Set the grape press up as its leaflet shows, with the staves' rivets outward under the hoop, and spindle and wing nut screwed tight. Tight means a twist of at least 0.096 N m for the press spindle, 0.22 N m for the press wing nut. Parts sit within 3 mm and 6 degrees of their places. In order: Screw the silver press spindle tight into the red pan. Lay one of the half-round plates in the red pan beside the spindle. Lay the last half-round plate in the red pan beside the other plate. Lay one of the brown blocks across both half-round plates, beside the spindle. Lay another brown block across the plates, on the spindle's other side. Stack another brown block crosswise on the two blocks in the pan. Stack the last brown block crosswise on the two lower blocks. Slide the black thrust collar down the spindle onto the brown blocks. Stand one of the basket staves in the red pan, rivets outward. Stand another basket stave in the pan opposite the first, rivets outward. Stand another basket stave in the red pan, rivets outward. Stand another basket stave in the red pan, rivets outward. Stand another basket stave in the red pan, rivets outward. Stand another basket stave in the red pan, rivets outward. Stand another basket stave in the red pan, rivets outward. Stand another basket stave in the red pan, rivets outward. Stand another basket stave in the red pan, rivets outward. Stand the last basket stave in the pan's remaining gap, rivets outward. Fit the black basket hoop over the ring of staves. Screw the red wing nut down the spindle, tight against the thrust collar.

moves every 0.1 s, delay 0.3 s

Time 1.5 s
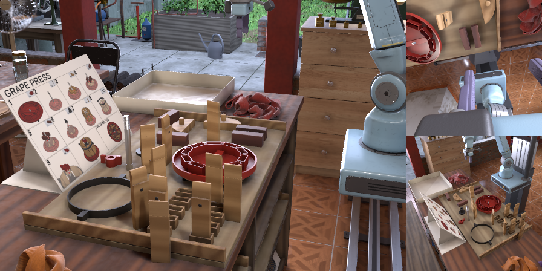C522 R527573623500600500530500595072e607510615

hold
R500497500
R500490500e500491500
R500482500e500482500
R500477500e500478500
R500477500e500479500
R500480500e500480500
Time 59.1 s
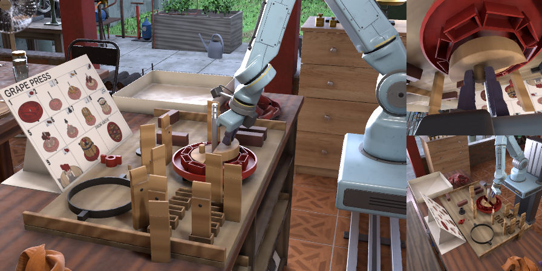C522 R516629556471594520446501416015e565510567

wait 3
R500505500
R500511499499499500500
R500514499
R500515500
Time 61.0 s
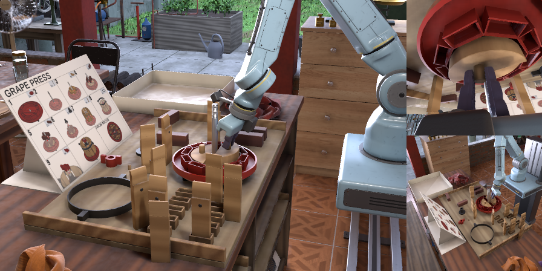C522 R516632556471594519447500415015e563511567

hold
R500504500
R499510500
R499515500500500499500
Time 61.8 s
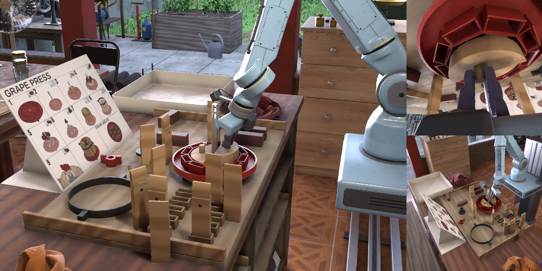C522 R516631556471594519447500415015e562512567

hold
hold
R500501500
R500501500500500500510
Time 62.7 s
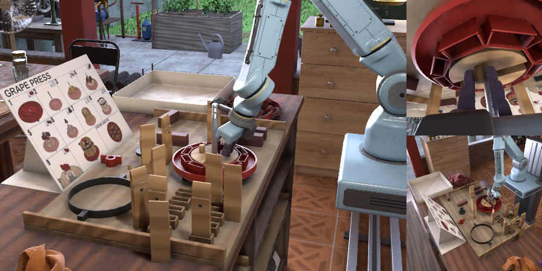C522 R516637556471594519447500415017e558515568

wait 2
R500497501
R501494501
R501491501
R500488500
R500483500
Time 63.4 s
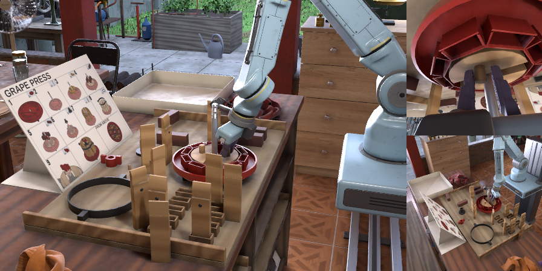C522 R516637556471594519447501415023e558515568

R500477500500500500519
R500464500
R500453501
R500449502500501500500
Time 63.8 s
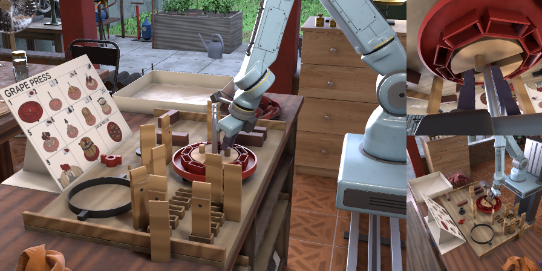C522 R516631556471594519447501415023e563511567

R497449506500503500500
R492462516501508500500
R486476527501512500500
R482491536500516500500
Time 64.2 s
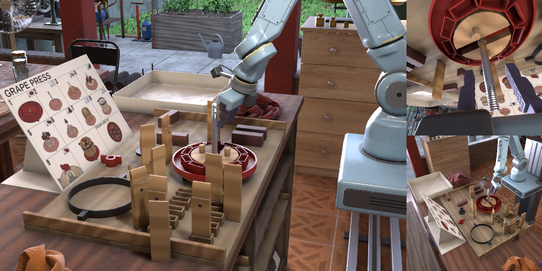C522 R516612557471594519446500416042e579501567

R481504540500519500500
R480513541501519500500
R480517541501519500500
R481518541501519501500
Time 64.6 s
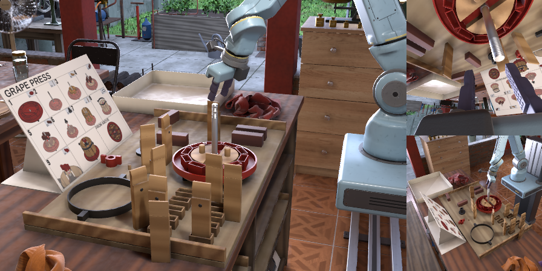C522 R511600567475594524432500426042e584499569

R480520542501519501500
R480520541501519500500e474524520
R481520540501519500500
R481519540500519501500
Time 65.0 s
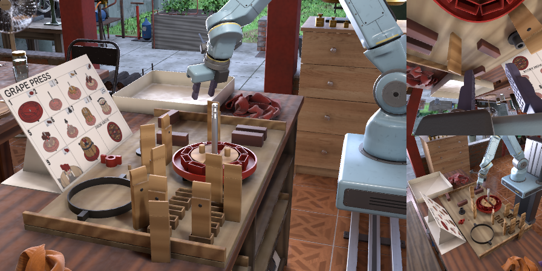C522 R504606583482594530416501446042e573506576

R481519540501518501500
R481520540501518500500
R480520540501519500500
R480520541501519501500
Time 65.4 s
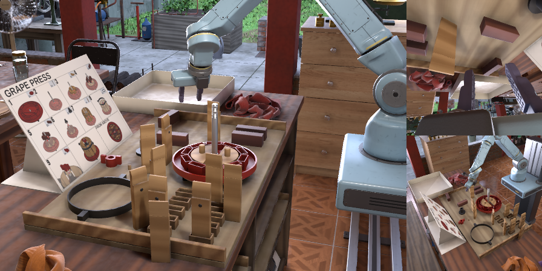C522 R494615604492593535403501477042e562518584

R481519540501519501500
R481519540501519500500
R481520539501518500500
R483519534501516500500
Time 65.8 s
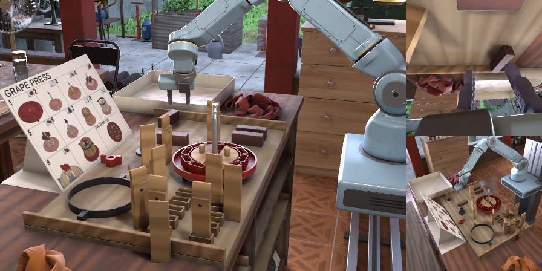C522 R485624621502593537400500505042e551532591

R485517530501514500500
R487517526501512500500
R491518518500509500500
R495515511500506500500
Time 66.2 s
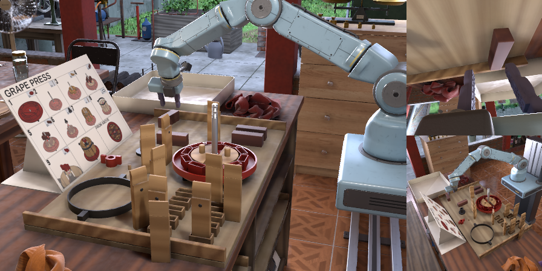C522 R477632638513593535406500533042e541552596

R497507505
hold
hold
hold
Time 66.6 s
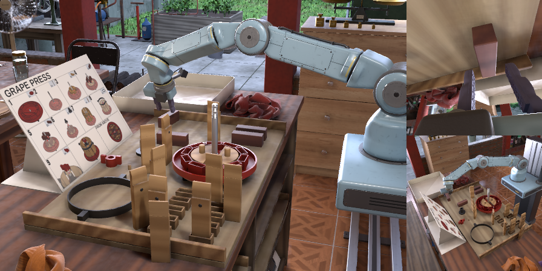C522 R473640646518593533411501547042e536570598

R497506495
R494511490501499501500
R494514490
R497512495
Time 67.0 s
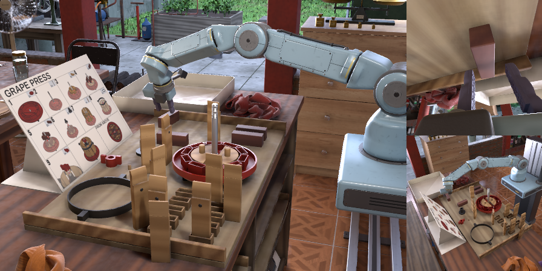C522 R472640647518593533412500547042e535571598

R498508499
R498503501
hold
hold
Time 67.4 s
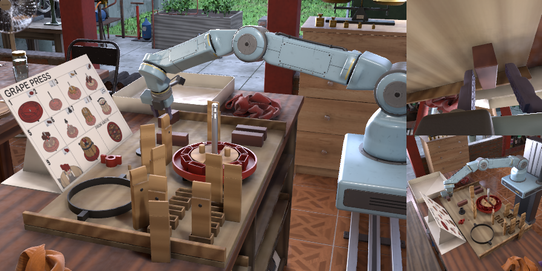C522 R470645643517592534411499546042e534574597

R499499500500500500460
R499499500500500500460
R500500500500500500460
hold
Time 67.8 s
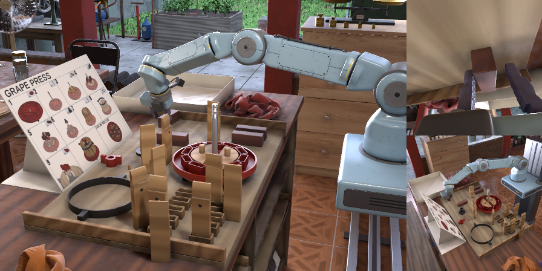C522 R470646644517592534411499546042e533575596

hold
hold
hold
hold
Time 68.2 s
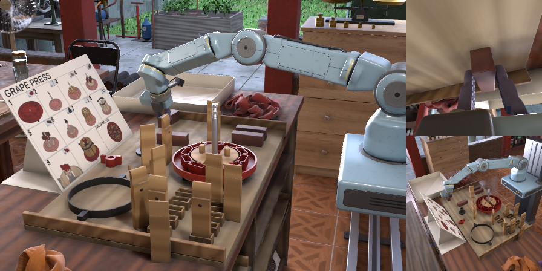C522 R470646644517592534411499546028e533575596

R500489500
R500475500
R501460498500501500500
R502453494500503500500
R505454482500508500500
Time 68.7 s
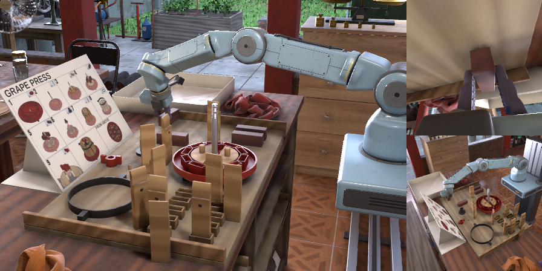C522 R470642644517592534411499546027e534574596

R509459469500513500500
R512469460500516499500
R513475456499519499500e507468483
R513479454499520500500
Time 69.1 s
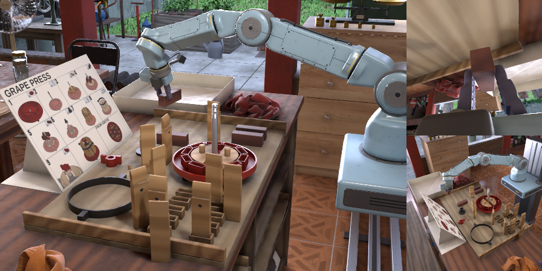C522 R472623638519593533415499553027e536561593

R514480454500520500500
R514480453500519499500
R513481455500519499500
R513481455500519500500
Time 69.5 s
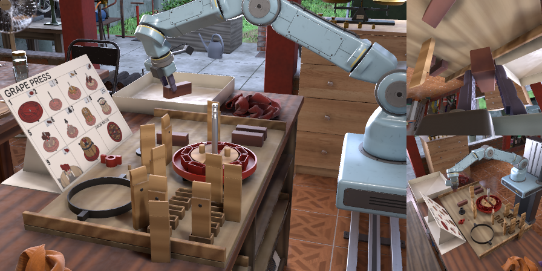C522 R477612619527593525434499575027e539546586

R513481455499519500500
R513480454499519499500
R512480455500519499500
R512480454500519500500
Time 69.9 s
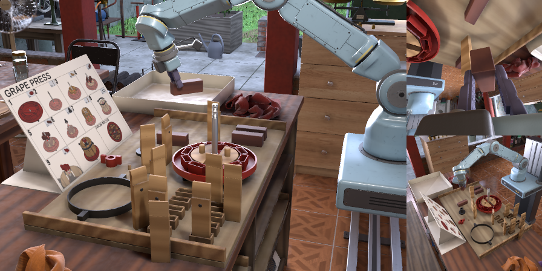C522 R483605602532593518454499589027e543535577

R513481454499519500500
R513482454499519499500
R512483454500520499500
R512488454500519500500
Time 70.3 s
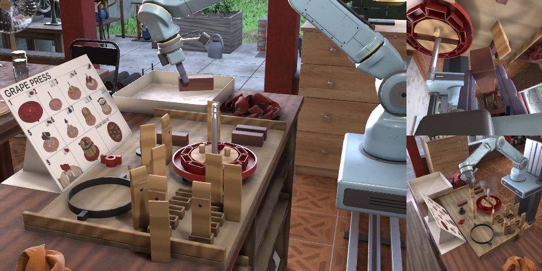C522 R489594580536593506485499599027e547526569

R512495456499518500500
R509506464499515500500
R506515472500512500500
R504520483500508499500
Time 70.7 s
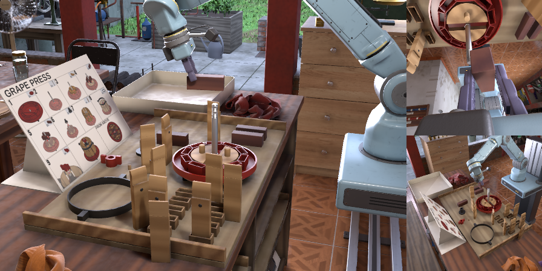C522 R495588560536593495514499599027e553518561

R502521492
R501523497500501500500
R501527499
R500535500
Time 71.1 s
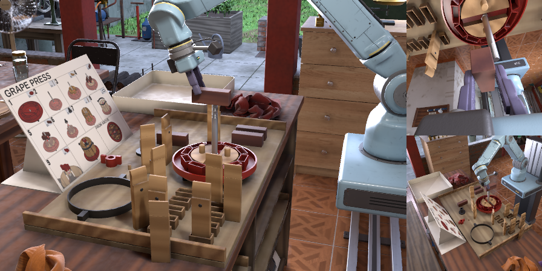C522 R497595549536593489529499596027e554517557

R499543500
R500548500
R500548500
R500539500
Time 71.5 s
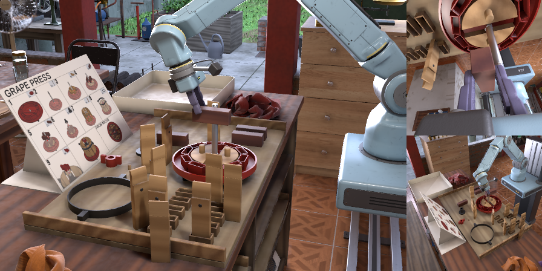C522 R497609549536593489530499595027e551520557

R500528500e490514505
R500513500
hold
hold
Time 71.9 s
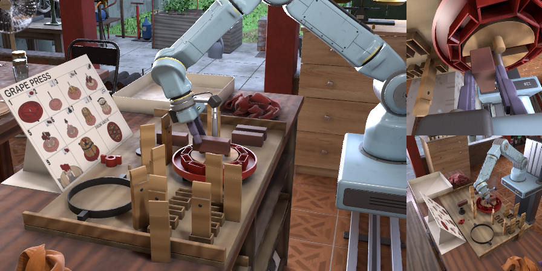C522 R497628549536593489530499595027e543529557

R500503500
R501507500499501500500
R501505500
R500501501
hold
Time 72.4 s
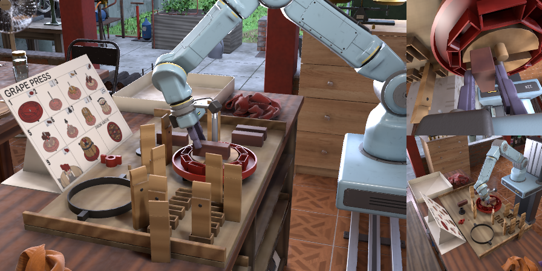C522 R497631549535593490530499595027e541531559

hold
R500501500500500500510
R500501500500500500508
R500500500
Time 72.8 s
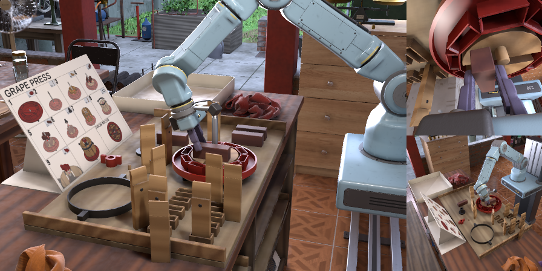C522 R497632549535593488531500595027e541532559

hold
hold
hold
R500497499
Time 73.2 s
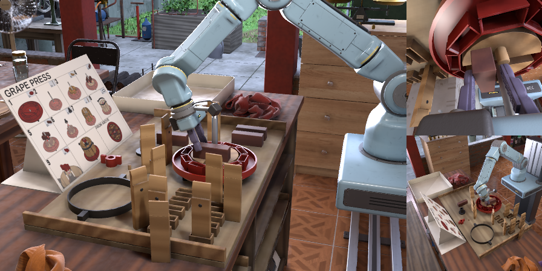C522 R497632549535593488531500595035e541532559

R499494499
R499492499
R500490500
R500486500
R500481500500500500507
